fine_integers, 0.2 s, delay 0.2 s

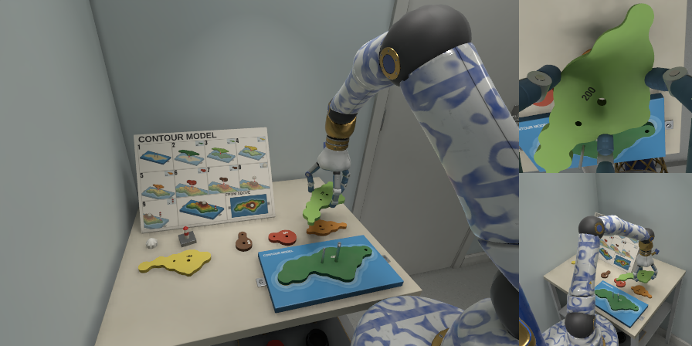R 542 23 122, 1 1 -100, -68 -73 -1, 84, tips 0 -52 147, 41 24 146, -43 25 146. Base. Camera -49 376 529, 86 -21 -46, -23 -97 1
54232,2337,12222,-29106,11472,-103,8395,0,-5247,14660,4101,2369,14601,-4344,2493,14607,0,0,0

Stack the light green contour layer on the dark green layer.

48185,3784,12538,-25338,18508,21,6905,0,-3084,14371,1923,788,14008,-2114,750,14106,3,2,3
